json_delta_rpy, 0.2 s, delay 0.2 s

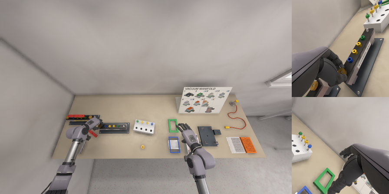R 324 -255 208, 33 9 -94, 91 25 34, 96, tips 15 -12 123, 26 105 124, 5 106 125, -16 106 122, -40 102 103. L 401 396 107, 0 -1 -100, -87 49 0, 18, tips 17 -26 124, 22 -59 125, 5 -60 126, -12 -43 55, -28 -40 51. Base. Head 0 62. Camera 224 0 968, 47 0 -88, 0 -100 0

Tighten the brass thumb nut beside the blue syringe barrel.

{"left": {"position": {"x": -0.3, "y": -0.1, "z": -0.2}, "rotation": {"roll": 0.1, "pitch": 0.0, "yaw": -3.4}, "grip": 0.04}}
